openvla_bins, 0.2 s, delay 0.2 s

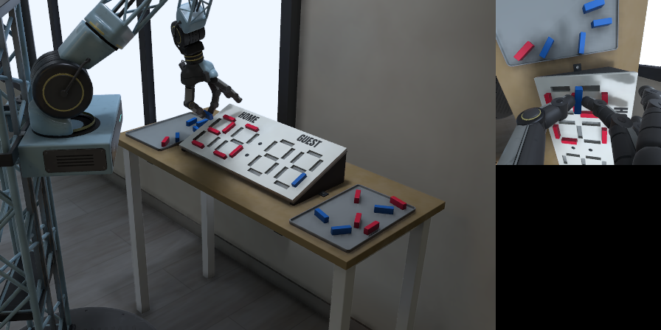R -139 -184 1994, 17 83 53, 81 -42 41, 10, tips 0 -18 176, 30 110 168, 0 15 178, -30 111 168. Base. Camera 822, 1 -90 -43

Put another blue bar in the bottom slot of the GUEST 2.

143 144 98 131 127 120 0 128 128 128 128 128 128 128 128 128 128 128 128 128 128 128
